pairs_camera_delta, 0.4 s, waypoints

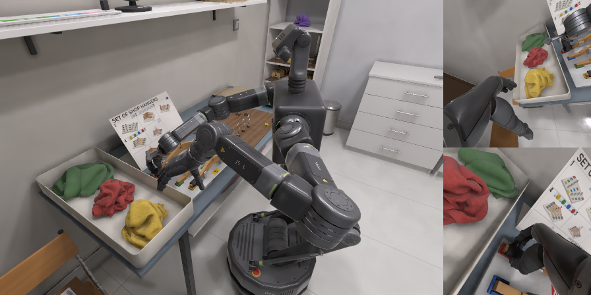R -321 114 1174, -1 82 57, -83 -32 45, 20, tips 14 28 124, 23 63 125, 6 63 124, -10 43 56, -22 41 51. L -118 114 736, 0 82 57, 99 9 -14, 96, tips 15 12 123, 21 -106 124, 4 -106 125, -13 -107 122, -28 -104 102. Base. Camera 806, 0 -82 -57

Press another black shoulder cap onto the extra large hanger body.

R: position x=+3 y=+16 z=+11 rotation rx=-0.1 ry=+0.1 rz=-0.2 grip=-15 thumb thumb_x=+3 thumb_y=+28 thumb_z=-10 index index_x=-2 index_y=-13 index_z=-5 middle middle_x=-1 middle_y=-14 middle_z=-6 ring ring_x=+0 ring_y=+0 ring_z=+0 little little_x=+1 little_y=+0 little_z=+0 | L: position x=-1 y=+0 z=+0 rotation rx=-0.2 ry=+0.0 rz=+0.0 | base forward=+1 left=+0 turn_left=+0.0
